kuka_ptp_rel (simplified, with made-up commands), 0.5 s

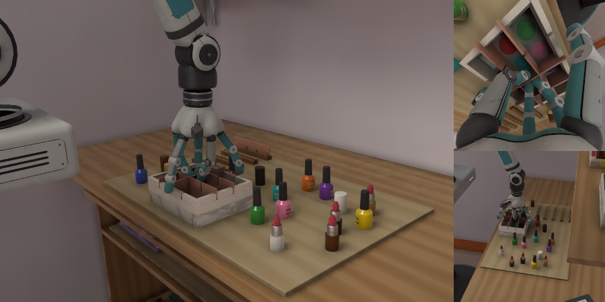R joints -4 26 128 5 29 -92, 452 39 938, -5 4 -100, -4 100 4, 6, tips 0 -10 146, 90 -29 145, 8 9 148, -7 8 148, -89 -29 145. Torso joints 766. Base. Camera -30 -738 1270, 56 78 -30, 80 -59 -5

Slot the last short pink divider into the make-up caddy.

PTP_REL {A1 -1.85, A2 -1.12, A3 -4.68, A4 -0.03, A5 5.33, A6 10.88}
GRIP(17.9)
SET_thumb({thumb_x 0.0, thumb_y -6.0, thumb_z 0.1})
SET_index({index_x 19.5, index_y -5.9, index_z -12.1})
SET_middle({middle_x 3.3, middle_y 4.5, middle_z -0.9})
SET_ring({ring_x -3.4, ring_y 4.5, ring_z -0.9})
SET_little({little_x -18.3, little_y -6.0, little_z -10.7})
